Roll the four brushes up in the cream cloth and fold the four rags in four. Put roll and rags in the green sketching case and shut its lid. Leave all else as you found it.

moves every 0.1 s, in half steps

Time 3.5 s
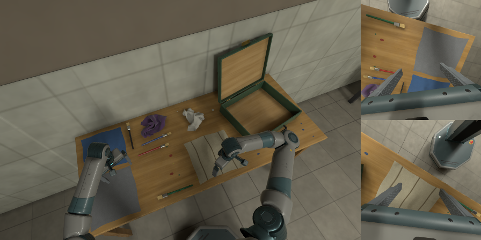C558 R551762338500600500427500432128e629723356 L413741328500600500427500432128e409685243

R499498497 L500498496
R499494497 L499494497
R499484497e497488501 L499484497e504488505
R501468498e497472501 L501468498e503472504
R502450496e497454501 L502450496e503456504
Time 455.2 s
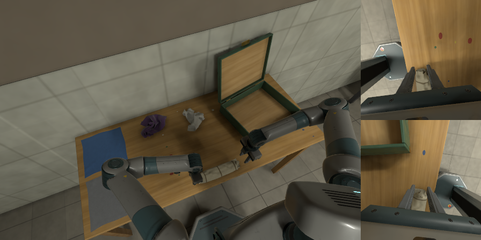C558 R588774355500600500535500406040e665674368 L509774326500600500465500594040e432679306

hold
R499496497
hold
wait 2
B501500500
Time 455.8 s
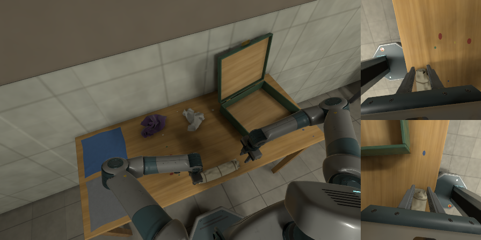C558 R588774355500600500535500406040e665674368 L509773326500600500465500594040e432678306

B507500500
B517500500
B529500500
B539500501
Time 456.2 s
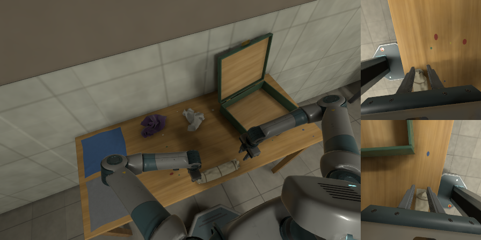C558 R586773361500600501535501406040e663674374 L507773331500600500465500594040e430678312

B545500501
B546500501
B543500501
B536500501
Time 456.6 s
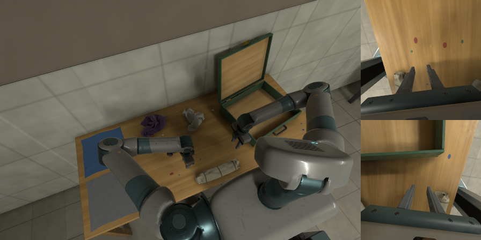C558 R578774380500600500535500406040e655674393 L500774351500600499465501594040e423678330

B526500500
B514500500
hold
hold
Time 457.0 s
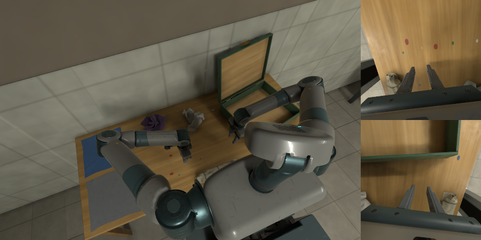C558 R575774387500600500535500406040e653674400 L497774357500600499465501594040e420678337

hold
hold
hold
hold
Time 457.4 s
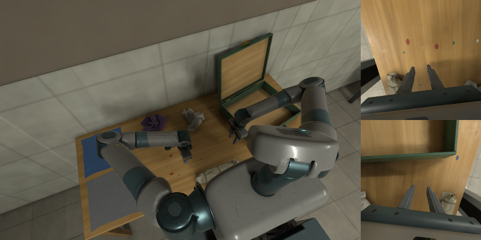C558 R576774386500600500535500406040e653674400 L497774357500600500464500593040e420678336

hold
hold
R492490511500508500500 L503490515500492500500
R481482531500516500503 L504482539500484500503
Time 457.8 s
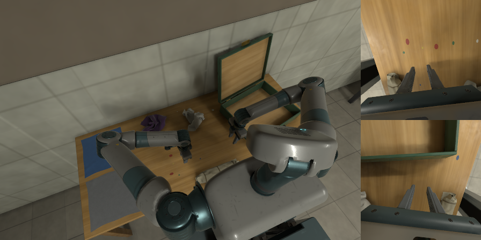C558 R575774387500600500534500406040e653674400 L497773357500600499464500593040e420678337

R468470553500528500500 L504472568500472500500
R462462570500536500500 L505464587500464500500
R457456579500540500500 L507458600503460499500
R452456583500542500500 L509456605503458499500
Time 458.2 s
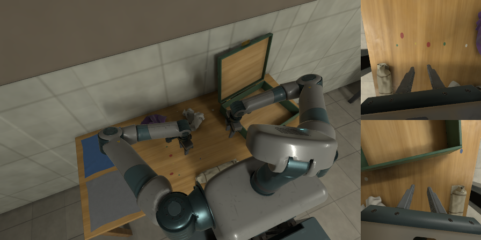C558 R570768397500600500517500401043e649671402 L498768370500600499448501585043e423676340

R447460588504538502500e455480523 L508462610504460500500
R442466594505532503500e448482524 L508468618506462501500e541478541
R436472600509526505500e444486524 L507474625509464500500
R434478603509524505500 L506476631511464501500
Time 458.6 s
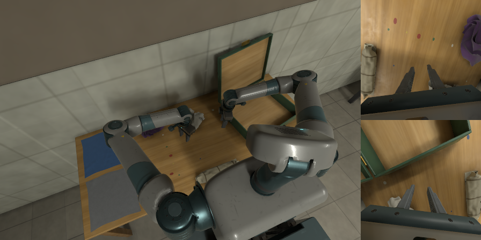C558 R560763413499600502497502400043e641668406 L499763390500600502430498571043e429672347

R432478604511522506500 L507478634513466501500
R431478606511522504500 L507480634512466502500
R431480606513520505500 L505480633514466503500
R433480602513520505500 L505480628514466503500
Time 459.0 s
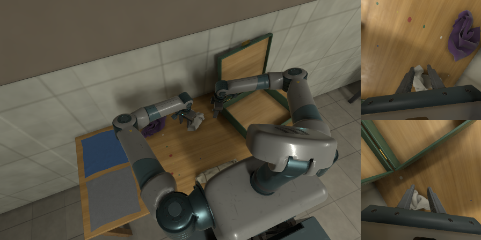C558 R549760430497600508484507402043e631668409 L500760412498600507417494556043e439671354

R440482588511518506500e435498515 L504482614512470502500
R452484572509514505500e443496512 L503484591511476501500
R469488544 L500490557509484500500
hold
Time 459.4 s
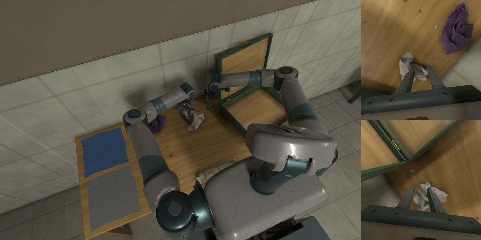C558 R540758444495599512475511404043e622667411 L501758429495599512410491542043e448671359

hold
R498496499502502501500
hold
hold
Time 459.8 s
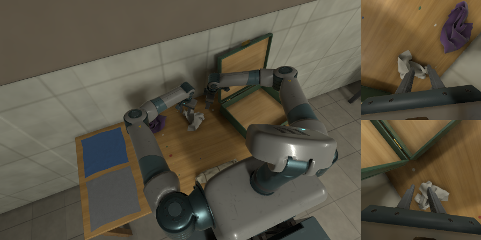C558 R540757444495599513474511404043e621667411 L501757430495599513409490541043e449671359

hold
R494502503500508500500 L499502493498492499500
R487506507499516502500 L501506487496482498500e508504502
R480510512499528502500 L503512479497470496500e506510501
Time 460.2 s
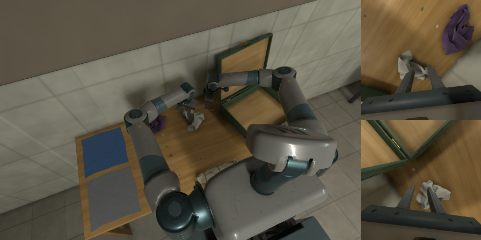C558 R539758446495599513469511406043e620667411 L501758429495599512407491536043e449672359

R473512515496534503500 L503518474496462495500e504514497
R470514518496538503500 L502520471496456495500
R469514519496540503500 L501522469496454495500
R469514519498542504500 L501522469496454495500
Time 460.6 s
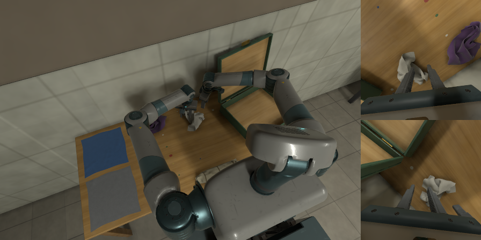C558 R534761449496599511449508414043e614670411 L502762425495600509401494512043e449674358

R469512519498542504500 L501522469496454495500
R469514519497542505500 L503520470496454495500
R469514519497542505497 L503520470494454494497
R469514519497542505500 L503522470495454493500
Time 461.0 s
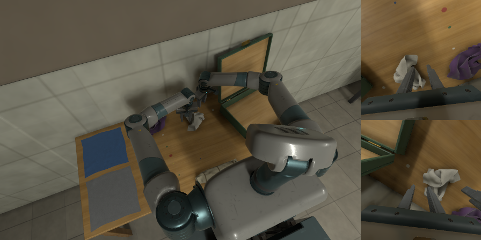C558 R529763453497599510430505429040e607673411 L502766420496600505401497486040e448678357

R469514519498542504500 L503520470497454494500
R469514519498542504500 L503522470496454495500e496520491
R469514519498540504500 L503522470496456495500
R474512518498536504500 L503518474496460495500
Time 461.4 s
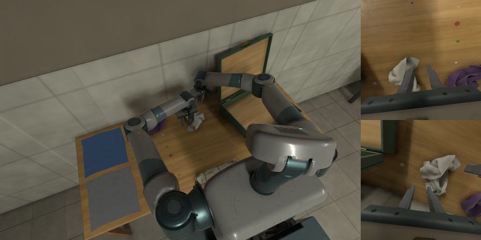C558 R523766456497600509415502447040e599676410 L503769416499600502408499460040e446682355

R479510514498530504500 L503514479496466495500
R487504507499520502500e468504496 L501508485
L500504491498490499500
hold
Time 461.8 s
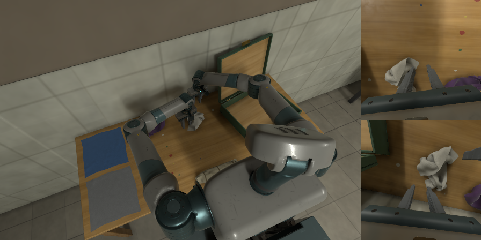C558 R521767458497600508410501457040e594677410 L503771414500600500414500450040e445684354

R499498497
hold
hold
R502498496500490500500 L501498498
R504500493500480500500 L504500497500498500500
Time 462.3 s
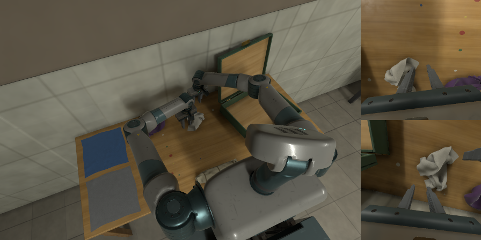C558 R521767458497600508411501455040e594677410 L503771414500600500414500450040e446684354

R506500489499468497500 L505504498
R507502488499462497500 L507506499
R508502486497456496500 L506506501500498500500
R508504486497454496500 L506506501500496500500
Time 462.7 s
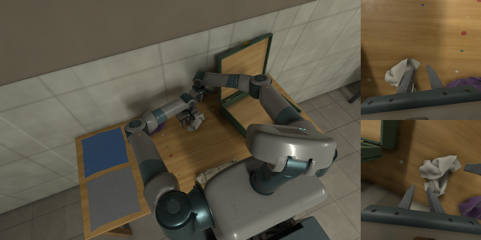C558 R522768456497600507423502437040e596677410 L504772414500600500414500449040e447685354

R508502486497454496500 L506506501
R506502485497454496500 L507506499
R506502485497454496500e494498499 L507506499502498501500
R507504483497452496500e496498498 L507508499502496501500
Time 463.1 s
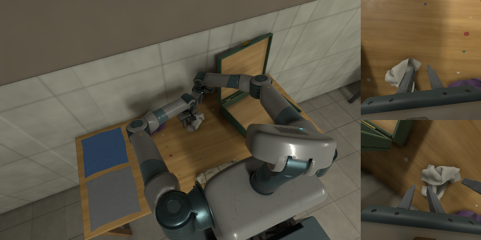C558 R523769454497600504442502418040e596678410 L505774415500600500415500447040e448686354

R508502486499452497500e495496502 L505508498
R508502486499454497497 L505508498500496500497
R508502486497454496500 L507506499
R507504483497454496500 L507506499
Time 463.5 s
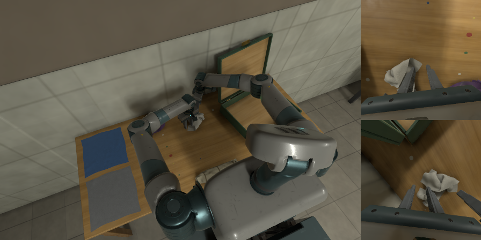C558 R525770452498600503466502406037e597677410 L506775415500600500416500445037e450687355

R507504483497454496500 L507506499501498498500
R508504486497454496500 L506508501
R508506486497456496500 L506508501500496500500
R507512488498460499500 L506510501
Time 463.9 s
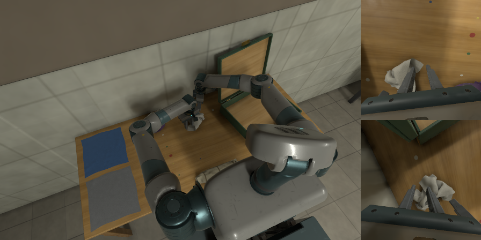C558 R526771450500600501492501400037e597677410 L507777415500600500417500444037e451688355

R506530489498470499500 L504518500
R504546493 L501528498
R500562496 L502536496
R499566497 L499540497
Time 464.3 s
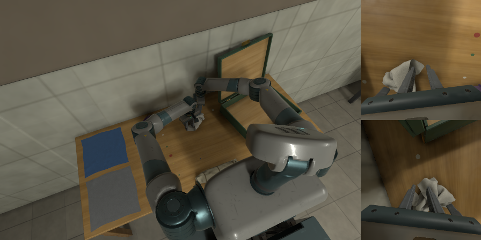C558 R526779449500600500502500400037e596681408 L508782416500600500417500444037e453690355

R499560497 L499536497
R501548498 L499532497
R499534497e475518491 L499526497
R502522496 L500520496
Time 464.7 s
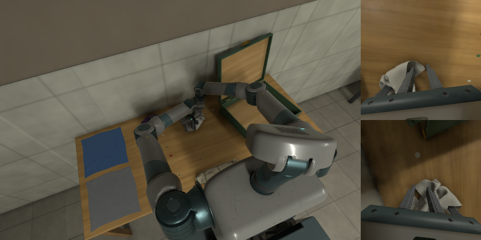C558 R526787449500600500502500400037e593687406 L508787416500600500417500444037e455694354

R501512498 L499510497
hold
hold
hold
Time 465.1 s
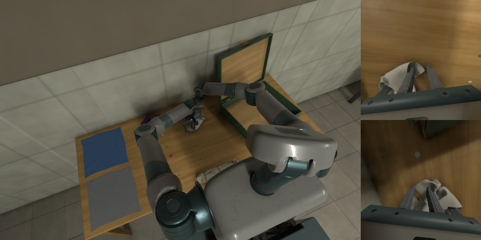C558 R526788450500600500502500400038e592687406 L508788416500600500417500444037e455694354

R501504494501498498495 L502500501500500500495
R501504489 L505500503
R501504487503500499495 L509500505500500500495e516496509
R501504485 L511500506
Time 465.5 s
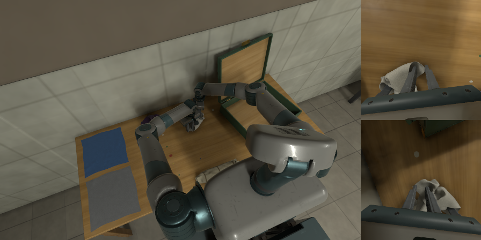C558 R526788448500600500503500400028e592687406 L508788416500600500417500444027e456694354

R501504485500500500495 L511500506500500500495
R502504483 L511500504
R501504485500500500495 L510500503500500500495
R501504485 L510500503
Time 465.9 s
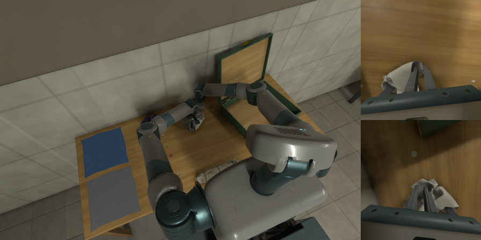C558 R526788447500600500503500400017e594687407 L510788417500600500417500444017e458694355

R502504488500500500495 L508500502500500500495
R501504487 L508500502
R500504488501500498497 L506500501498500499497
hold
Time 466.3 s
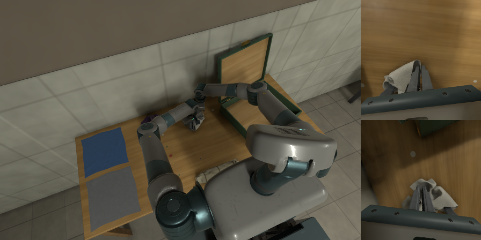C558 R527788446499600499503499400008e595687407 L511788418501600501417501444007e458694355

R500504491503500499497 L503500499497500501497
hold
hold
hold
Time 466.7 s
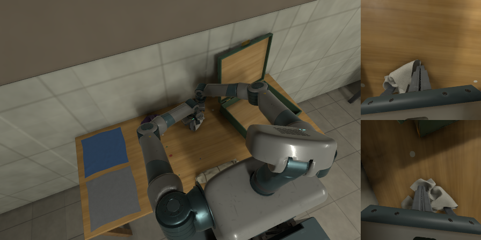C558 R527788446499600499503499400000e595687407 L511788418501600502417502444002e458694355

L498490492496498503497
L494480485
L488466475
L484454466499500502504
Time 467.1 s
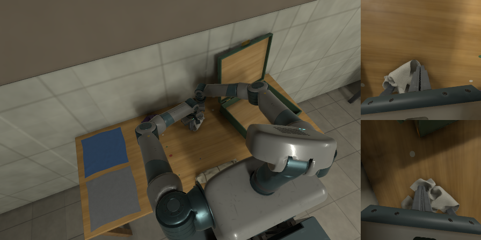C558 R527788445499600500503500400000e596687407 L510785416500600500418500443002e456693355

L479454454500496500500
L478458445500490500500
L480464437498480499500
R500504496 L481470430498474499500e445492475
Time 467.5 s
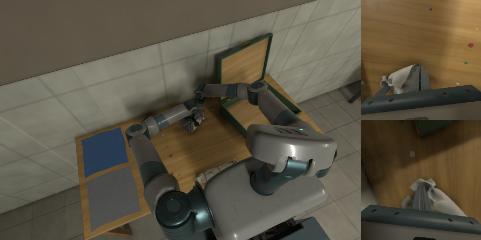C558 R527788445499600500503500400000e596687407 L507778407500600501422500438002e447690352

L484478434498474499500e453492477
L485484444498478499500e463496480
L491490463
hold
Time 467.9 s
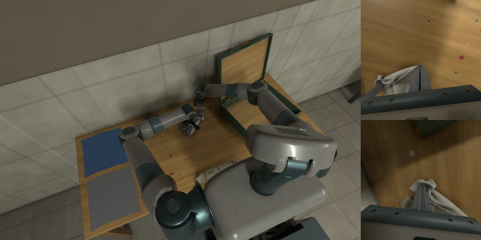C558 R526788445499600500503500400000e595687407 L505776399500600501429501429002e439689348

hold
hold
hold
R503498499501500498507
R503492499501500498514
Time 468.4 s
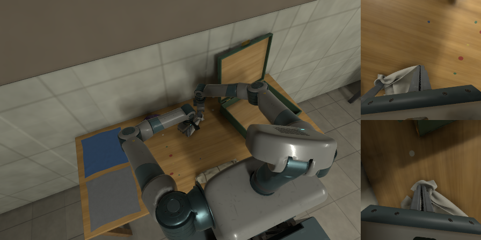C558 R526788445500600500503500400014e595687407 L505776398500600500430500429002e439689347

R502484501
R500474504502500501515
R501466510
R501462514500500500509
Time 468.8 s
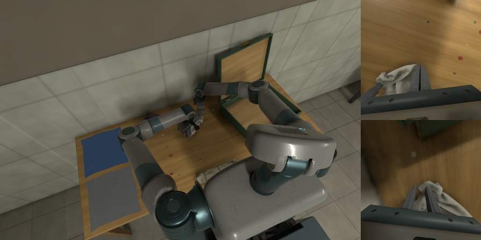C558 R526784446500600500503500400038e596685407 L505776398500600500430500429002e439689347

R500466516
R499470513
R501482507
hold
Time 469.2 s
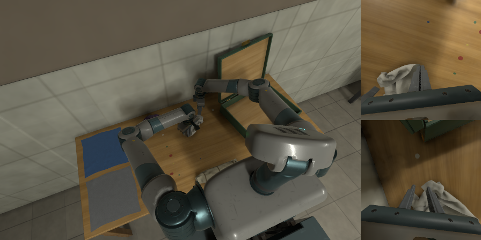C558 R526780449500600500503500400038e596682408 L505776398500600500429500429002e439689347

hold
R501496498
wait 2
R500504496500498500495
R500510496500496500500
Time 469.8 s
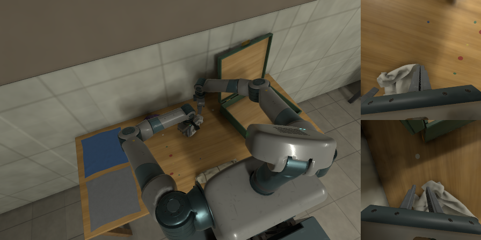C558 R526780449500600500503500400033e596682408 L505776398500600500429500429002e439689347

R498516495500494500495
R498518495500494500500
R498520495502492501495
R499520493502492501500
